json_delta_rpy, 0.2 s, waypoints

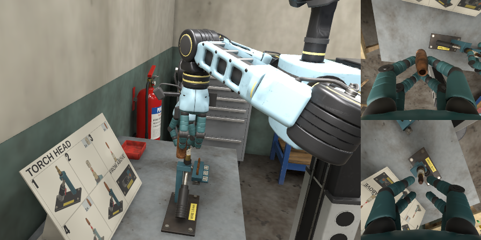R 405 42 236, 0 0 -100, -76 66 0, 22, tips 18 -19 131, 19 19 131, -19 18 131, -19 -18 131. L 401 236 325, 1 0 -100, 0 -100 0, 16, tips 19 17 130, 19 -15 130, -19 -5 130, -19 5 130. Base. Camera 435 858 602, -1 -94 -34, -100 -1 7

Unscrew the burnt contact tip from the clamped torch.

{"right": {"position": {"x": 6.4, "y": -11.3, "z": -0.5}, "rotation": {"roll": -0.1, "pitch": 0.0, "yaw": -38.5}, "index": {"index_x": 0.0, "index_y": 0.1, "index_z": -0.2}, "middle": {"middle_x": 0.0, "middle_y": -0.7, "middle_z": 0.4}, "ring": {"ring_x": 0.0, "ring_y": -0.1, "ring_z": 0.1}}, "left": {"position": {"x": -0.2, "y": 0.2, "z": 0.3}, "grip": 0.01, "thumb": {"thumb_x": -0.1, "thumb_y": -27.2, "thumb_z": -13.8}, "index": {"index_x": 2.0, "index_y": 42.0, "index_z": -35.0}, "middle": {"middle_x": 0.0, "middle_y": 40.0, "middle_z": -36.6}, "ring": {"ring_x": 0.0, "ring_y": -40.0, "ring_z": -36.6}}, "base": {"forward": 0.1, "left": 0.1, "turn_left": 0.0}}
